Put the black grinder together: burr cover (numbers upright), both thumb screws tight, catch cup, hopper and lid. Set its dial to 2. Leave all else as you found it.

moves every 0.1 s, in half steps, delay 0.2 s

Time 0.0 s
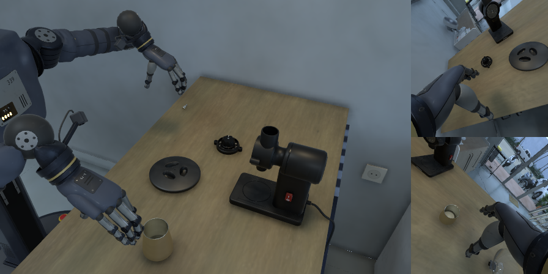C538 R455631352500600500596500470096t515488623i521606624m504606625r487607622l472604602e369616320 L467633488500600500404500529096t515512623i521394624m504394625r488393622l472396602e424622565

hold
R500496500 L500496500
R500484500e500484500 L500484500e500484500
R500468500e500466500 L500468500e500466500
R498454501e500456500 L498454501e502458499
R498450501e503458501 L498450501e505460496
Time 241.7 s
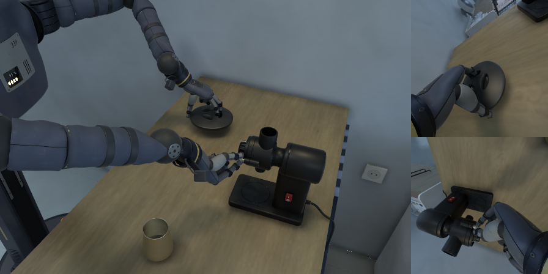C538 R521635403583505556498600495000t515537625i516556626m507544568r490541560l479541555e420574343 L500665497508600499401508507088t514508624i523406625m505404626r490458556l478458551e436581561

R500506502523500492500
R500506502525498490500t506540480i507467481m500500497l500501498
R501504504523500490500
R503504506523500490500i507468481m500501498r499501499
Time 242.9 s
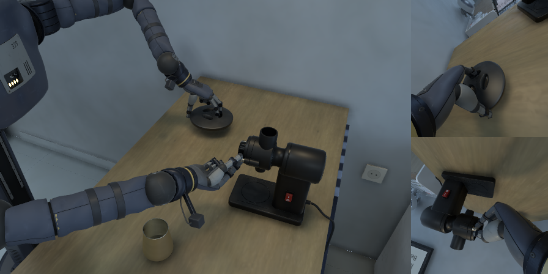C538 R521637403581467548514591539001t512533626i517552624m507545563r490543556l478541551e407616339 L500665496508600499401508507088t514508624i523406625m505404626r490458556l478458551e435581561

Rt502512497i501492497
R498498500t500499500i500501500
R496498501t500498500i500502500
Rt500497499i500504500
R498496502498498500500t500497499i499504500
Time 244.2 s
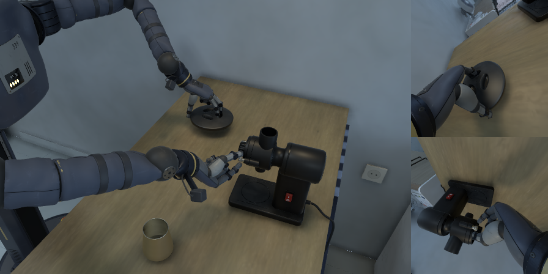C538 R521636403583493556503600508012t515529625i515568626m507544569r490541562l478539556e416590337 L500665497508600499401508507088t514508624i523406625m505404626r490458556l478458551e435582561

R502496502479500510500m500501502r500500502
Rr500500502l500500502
hold
Rt500501499m500500501r500499501
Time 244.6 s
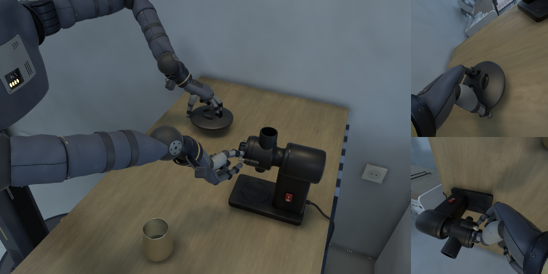C538 R521636403583510555495599489010t515529625i515565626m506543573r490541564l478539559e419581341 L500665497508600499401508507088t514508624i523406625m505404626r490458556l478458551e435582561

Rt500506499i501495500m500500501
hold
Ri501494500
Rt500505500i501494500
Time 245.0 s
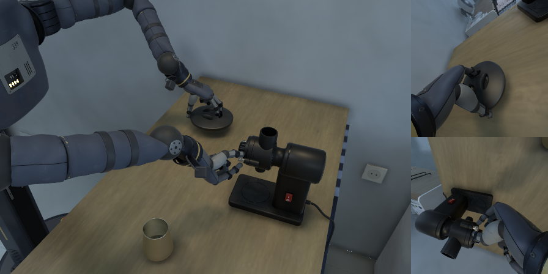C538 R521636403583510555495599489007t515531624i516562626m506543574r490540566l479539560e419581341 L500665496508600499401508507088t514508624i523406625m505404626r490458556l478458551e435582561

Ri500495500
Rt499505500i500494500
Rt500503499i500497499
Rt502517494i503485493m500500498r500500499l500500499
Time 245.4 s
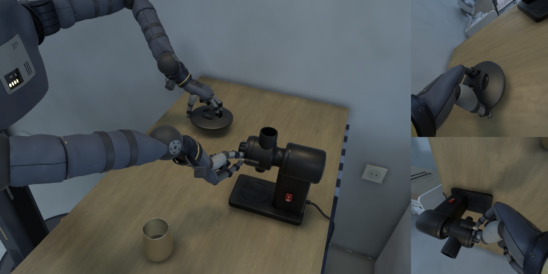C538 R521636403583510555495599489002t515532625i516557626m506543574r490540566l479539560e419581341 L500665496508600499401508507088t514508624i523406625m505404626r490458556l478458551e435582561

Rt503530487i505473485m500500497r500500497l501500497
R502500502t505539481i508466479m500500497
Rt504537482i507466480m500500497r500500497l501500497
Rm500500497r500500497l501500498
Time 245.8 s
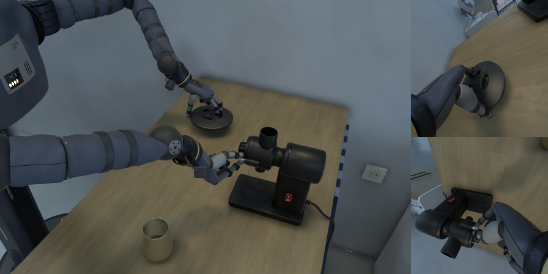C538 R521636403583509555496599489000t516534625i517555626m506543572r490540564l479539558e419581341 L500665497508600499401508507088t514508624i523406625m505404626r490458556l478458551e435582561

Ri507466479m500500497l500500498
Rm500500497r500500497l500500498
hold
R502502500500500500500i507465479m500500497r500501497l500501498
R503504504508502497500
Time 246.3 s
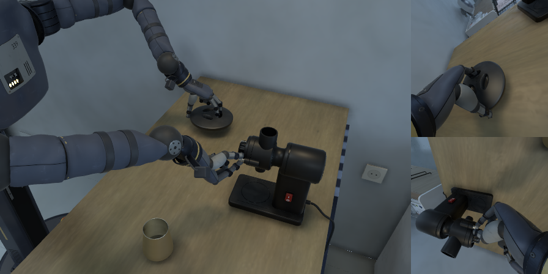C538 R521636403583509555496599490000t516536624i516555626m506544568r490540560l479540554e419582341 L500665497508600499401508507088t514508624i523406625m505404626r490458556l478458551e435582561

R501504506517502493500m500500497l500501498
R501504504523500492500
R501504504523500492500m500501498r499501499
R501504504523500492500e493522493
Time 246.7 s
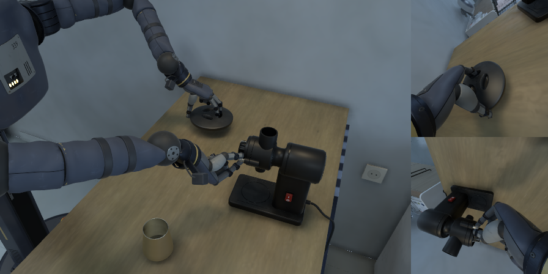C538 R521636403584501554499600498000t515535624i517554625m506544564r490541557l479541552e418584340 L500665496508600499401508507088t514508624i523406625m505404626r490458556l478458551e435582561

R501504506525500490500i507467480m500501499r500501499l500501499 Lt500479503i502513501
R501502508525500490500
R501502508523500490500
R501500508523498490500i507469481r499502499
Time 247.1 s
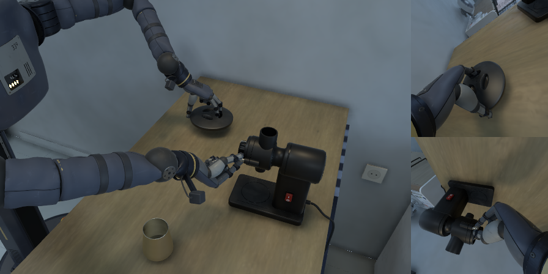C538 R521636403584487553506599515000t515534625i517553625m506545563r490542556l478541551e416589337 L500665496508600499401508507088t514508624i523406626m505404626r490458556l478458551e435582561

R501500508524498488500
R501498508524500488500t507539481i506471483
R501496508522500488500
R501496506515500491500
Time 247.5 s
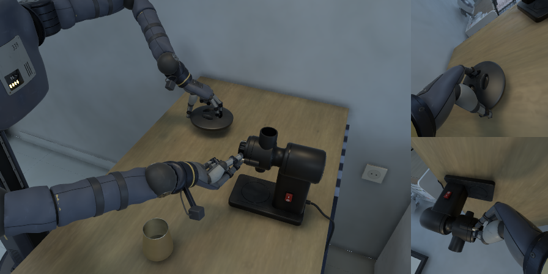C538 R521637403582473550512594532001t513532625i517551624m506545563r490543556l478542551e411605336 L500665496508600499401508507088t514508624i523406626m505404626r490458556l478458551e435582561

hold
Rt508540480i505473484
hold
Rt507532487i504480489
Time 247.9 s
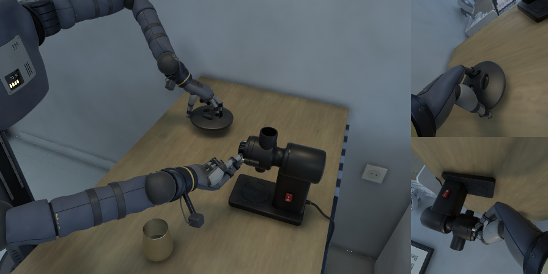C538 R521637403581467548515591539001t513531625i517550624m506545563r489543556l478542551e407617339 L500665496508600499401508507088t514508624i523406626m505404626r490458556l478458551e435582561

R501494504t502511497i501493497
R499494504t500499500i500501500
R497494505t500498500i500502500
R494494503t500498499i499504500
Rt500497499i499505500
R498494502498500500500t501497499i498510501m500498503r500498504l500498504
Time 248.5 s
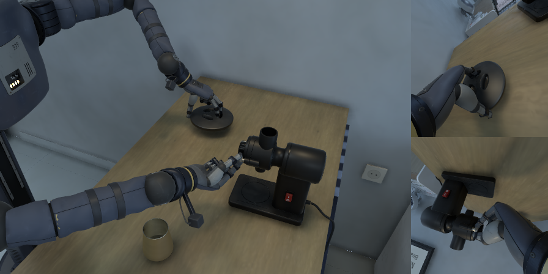C538 R521637403581466547515591539005t513529625i517552624m506545563r489543556l478542551e407617339 L500665496508600499401508507088t514508624i523406626m505404626r490458556l478458551e435582561

R501494504487500504500t502499500i498512502m500497505l500499503
R500496502475500510500t502502500m500500506r500498507l501498506e532400484
R499494496470500513500i499503501m500500504r500500504l501500503
R499494494468500514500i500499500r500500504l500500503e528406499
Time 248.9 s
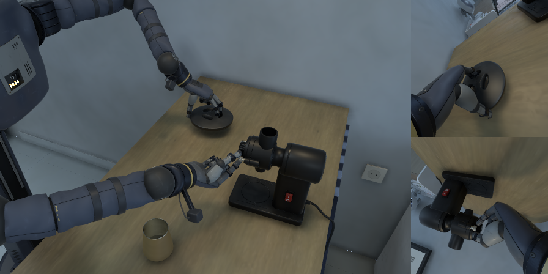C538 R521636404582470550514593533011t514526625i515564625m507542567r490541559l478540554e409612337 L500665497508600499401508507088t514508624i523406626m505404626r490458556l478458551e435582561

R501494496468500514500m500500502l500500502e517450505
R502496498468500514500t500501500m500500502r500500502
R502494500468500514500m500500502r500500502
R500494500468502514500m500500502l501500501
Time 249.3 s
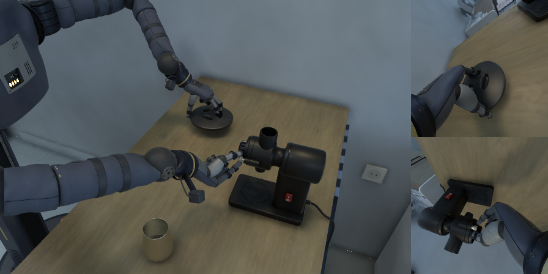C538 R521636404583491554504599510010t515529624i515565626m507543570r490541564l478540558e414593337 L500665497508600499401508507088t514508624i523406626m505404626r490458556l478458551e435582561

R502494502468502514500m500500502r500499501
R504494501472500511500m500500502
R502496500483500507500
R502500502m499501502
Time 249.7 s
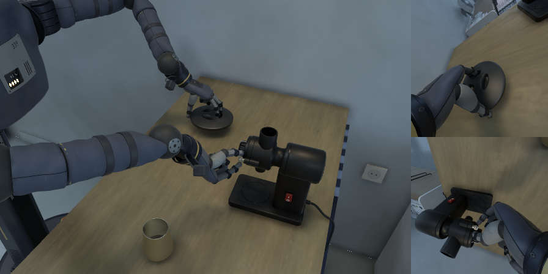C538 R521636403584512553494599486009t515529624i515564626m507543572r490541566l479540559e418586340 L500665497508600499401508507088t514508624i523406626m505404626r490458556l478458551e435582561

R502502502498500502500l500499500
Rt501500500
hold
Rt501505500i501495500
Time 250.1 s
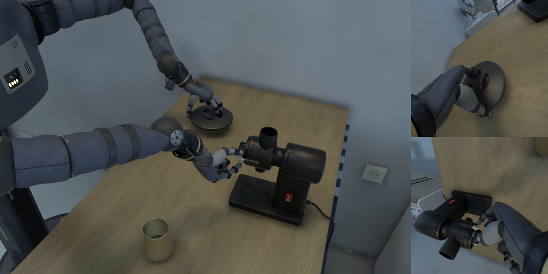C538 R521636403583517553492598481010t514529625i515564626m506543574r490540566l479539559e420584341 L500665496508600499401508507088t514508624i523406626m505404626r490458556l478458551e435582561

Rt500506500i500495500
Ri500494500
Rt500507499i500494500
Rt500508499i500494500
Ri500499499 Lt501480503i500513501
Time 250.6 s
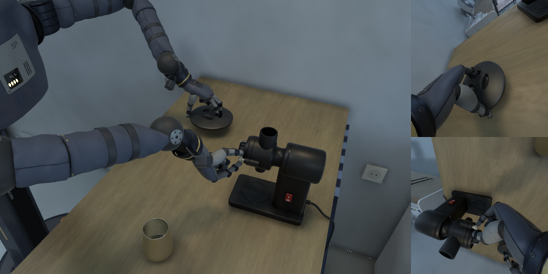C538 R521635403583517553492598481006t515530625i516559626m506544575r490540566l478539559e420584341 L500665496508600499401508507088t514508624i523406626m505404626r490458556l478458551e435582561

Rt500509499
Rt500510499
Rt500511499i500499500
Ri500499500
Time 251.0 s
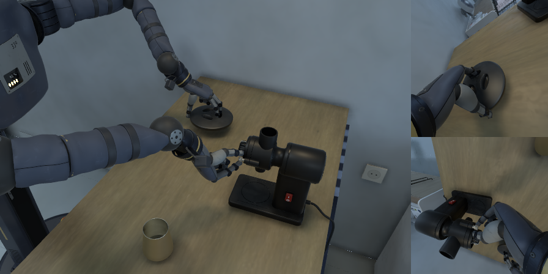C538 R521635403583517553492598481005t515531626i516559626m506544575r490540566l478539559e420584341 L500665496508600499401508507088t514508624i523406626m505404626r490458556l478458551e435582561

Rt502517494i502489496m500500498r500500499
Rt503530487i504476489m501500497r500500497l501501498
Rt506543477i508464479m501500497l501501497
Rt506543476i507462477m500500497r500500497
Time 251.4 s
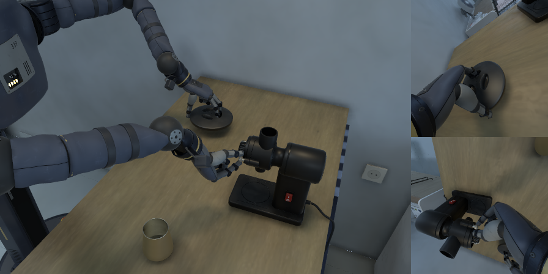C538 R521635403583516553493598481002t515534626i516558626m506544574r490540565l478539559e420584341 L500665496508600499401508507088t514508624i523406625m505404626r490458556l478458551e435582561

Rt505539478i505464478m500500497r500500497l501500498
R505506503502500500500t506540477i507463477m500500497l501500498
R505508503511498496500t507540477i508463477m500500497r500500497l500500498
R504510501523496492500m500500497l500500498
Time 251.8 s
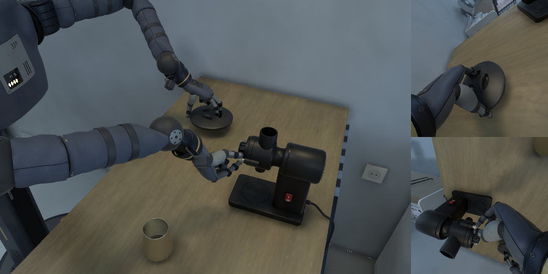C538 R521635403583516553493598481000t514538625i516557625m506544570r490540562l479540556e420584341 L500665496508600499401508507088t514508624i523406625m505404626r490458556l478458551e435582561

R504510501527498491500m500500497r500501497l500500498
R504510499529500491500
R502510500528500489500m500500497r500501498l500501498
R502510500528500489500
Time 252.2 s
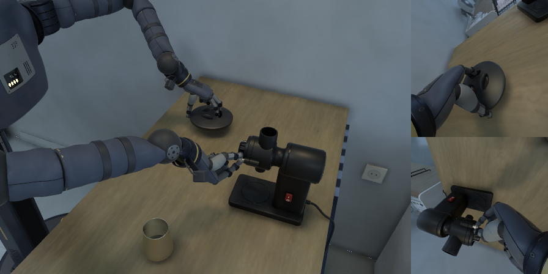C538 R521635403583503555498600497000t514538624i516557625m506544566r490540558l479540553e417588339 L500665497508600499401508507088t514508624i523406625m505404626r490458556l478458551e435582561

R502508502530500488500
R502508502530500487500i508466479m500501498r500501499l500501499
R503506504528500487500
R503504504528500487500t509543476i507467480r500501499
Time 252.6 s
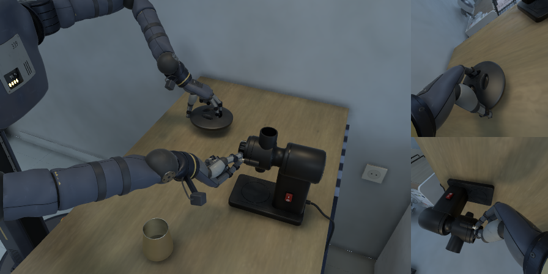C538 R521636403583485554506598518000t512536625i517555624m507544564r490541557l478541552e414596337 L500665496508600499401508507088t514508624i523406625m505404626r490458556l478458551e435582561

R503504504530500487500
R503504504528500487500
R502500502519502491500
Rt511544475i507470481r499501500
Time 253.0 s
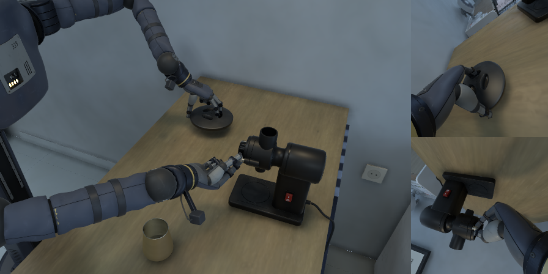C538 R521637403581468549514592538000t512535625i517553623m507545562r490542556l478541551e408614338 L500665496508600499401508507088t514508624i523406625m505404626r490458556l478458551e435582561

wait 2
Rt509536484i505477488
Rt503513497i502492497
Rt500499500i500501500
Rt500498499i500503500
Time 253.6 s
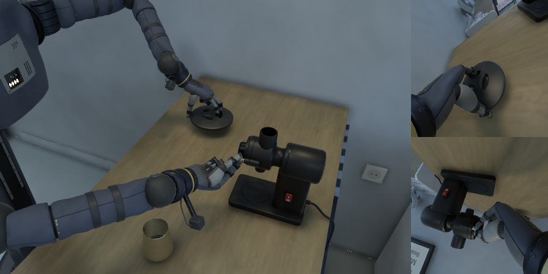C538 R521637403580464547516589542000t512534625i517552623m507545562r489543556l478541551e406621341 L500665497508600499401508507088t514508624i523406625m505404626r490458556l478458551e435582561

Rt500498499i499504500
Rt500497500i499505501
Rt502489499i498517502m500499505r501498503l501499504
R502498502500500500500t503487499i498526502m500499504r501497504l500499503
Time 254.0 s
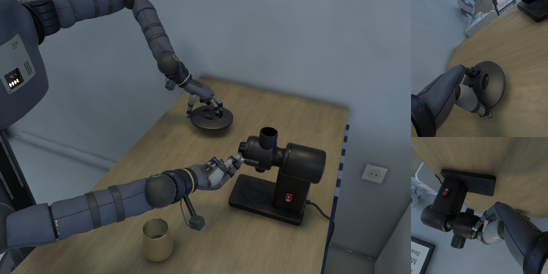C538 R521637403580463547516589543003t512531625i517554623m507545562r489543556l478541551e406621341 L500665496508600499401508507088t514508624i523406625m505404626r490458556l478458551e435582561

R502500502t503491499i498529502m500499507r500498506l501498506
Ri498530502m500500504l500500503
Ri498527501m500500506l500500503
Ri500498501m500500505r500500502l500500502
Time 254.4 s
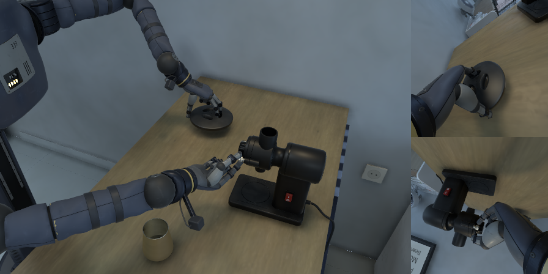C538 R521636402580463547517589542020t514520624i516566623m507544567r490540560l478540555e405621340 L500665496508600499401508507088t514508624i523406625m505404626r490458556l478458551e435581561

Ri500487501r500500502 Lt500479503
Ri500486501r500500502
Ri500490500r500500502l501500501
Ri501492500
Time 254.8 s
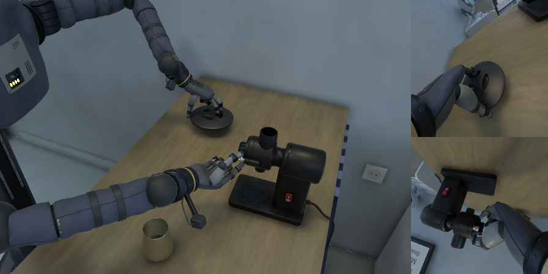C538 R522636404580463547516589543030t515519624i515583625m507544574r490540564l478540558e406622341 L500665497508600499401508507088t514508624i523406625m505404626r490458556l478458551e435582561

Ri501492499
Ri501492499
Ri501492499
Ri502491499
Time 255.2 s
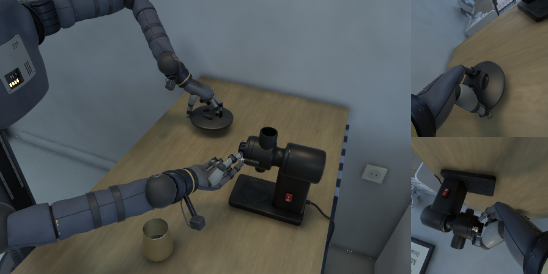C538 R521637403580463547516589542027t515519624i514578626m507544574r490540566l479540559e406622341 L500665497508600499401508507088t514508624i523406625m505404626r490458556l478458551e435582561

hold
Ri502491499
R498496498i501490499
R489498498i501490499
R478500500
R460506501i501496499
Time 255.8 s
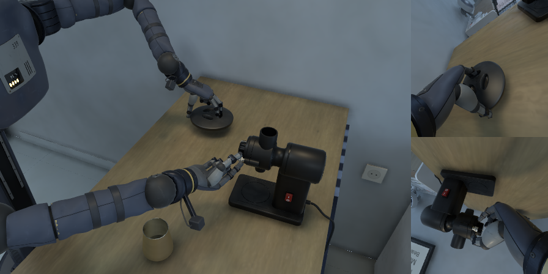C538 R521637403580463547516589542025t515519624i515574625m507544574r490540566l479540559e405621341 L500665497508600499401508507088t514508624i523406625m505404626r490458556l478458551e435582561

R447512501i499505500
R464508500i499507501
R486504500
hold
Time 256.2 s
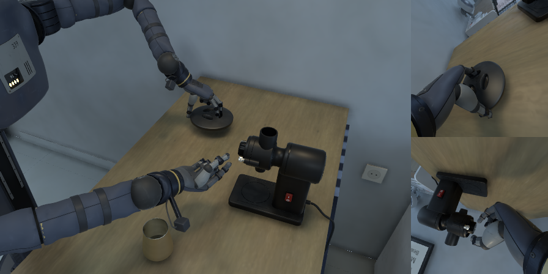C538 R513638403580463547516589543023t515519624i516570625m507544574r490540566l479540559e401620336 L500665497508600499401508507088t514508624i523406625m505404626r490458556l478458551e435582561

R500500502
hold
Rt500497501i500505501m499499504r500500501
Rt500488502i502515502m499501521r500498512l501498506
Rt500477501i501524500m497522542r498513541l501500526
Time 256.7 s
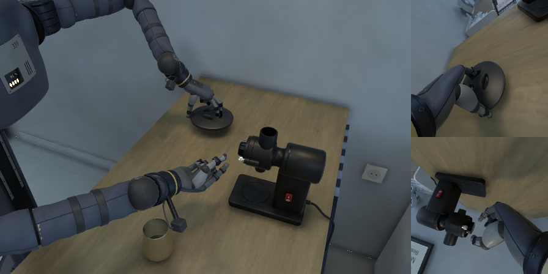C538 R512638403580463547516589543025t515519624i515574625m507544574r490540566l479540559e400620335 L500665497508600499401508507088t514508624i523406625m505404626r490458556l478458551e435582561

Rt500474498i505525498m498555544r497542553l497523546
Rt500481497i505516497m499553528r497564539l491557539
Rm501536507r500548515l491562515
Rm500517500r501527501l496538497
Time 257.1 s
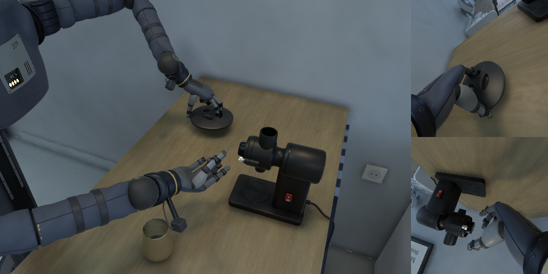C538 R512638403580463547516589543069t515497625i517598626m504565618r488552608l479540588e400620335 L500665497508600499401508507088t514508624i523406625m505404626r490458556l478458551e435582561

Rr500511498l500515493
Rm500505500l501506496
Rr500503499
Rl500502499
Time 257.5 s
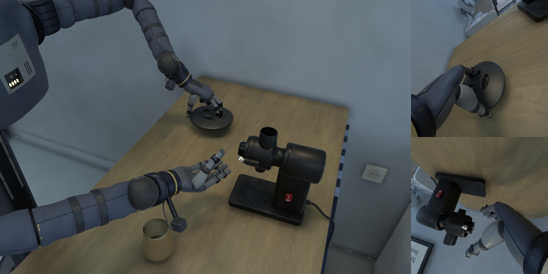C538 R512638403580463547516589543096t515488623i521606624m504605626r488604623l471600605e400620335 L500665497508600499401508507088t514508624i523406625m505404626r490458556l478458551e435582561

hold
hold
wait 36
R495480481521508515500
R489464461542518531500
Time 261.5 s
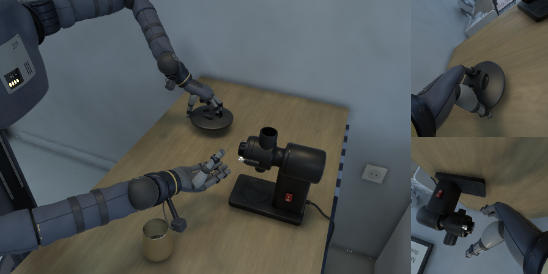C538 R512638403580463547516589543096t515488623i521606624m504606626r488607621l472604602e400620335 L500665497508600499401508507088t514508624i523406625m505404626r490458556l478458551e435582561

R483462452549522538500
R482474456549520538500
R482482458549520536500
R483488460551522536500
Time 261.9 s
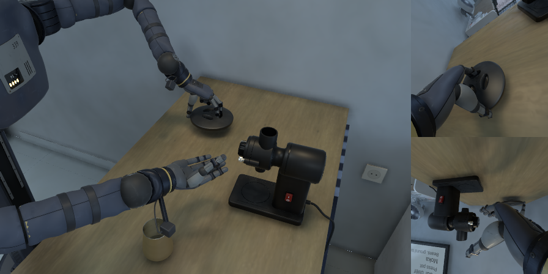C538 R510633396591469529506578562096t515488623i521606624m504606625r488607622l472604602e398610328 L500665497508600499401508507088t514508624i523406625m505404626r490458556l478458551e435582561

R481490461551522536500
R477494463551520536500
R475496464551520534500
R474500466551522534500
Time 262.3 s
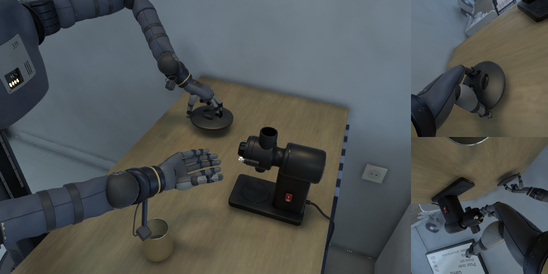C538 R507631386599489505501550587096t515488623i521606624m504606625r488607622l472604602e394602323 L500665497508600499401508507088t514508624i523406625m505404626r490458556l478458551e435582561

R474500468551522534500
R472500470551522534500
R472502470551522534500
R471502473552524531500
